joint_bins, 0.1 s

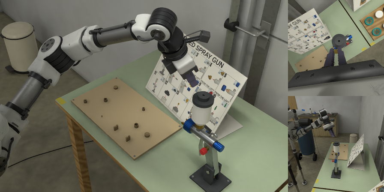R joints -8 111 66 82 -91 -96 139, 724 -357 382, 35 -26 -90, -60 -80 0, 12. Torso joints 626. Base. Camera -36 -702 1030, 63 42 -65, 55 -83 -1

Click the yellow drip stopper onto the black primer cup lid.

129 129 132 127 127 131 129 0 129 128 128 128
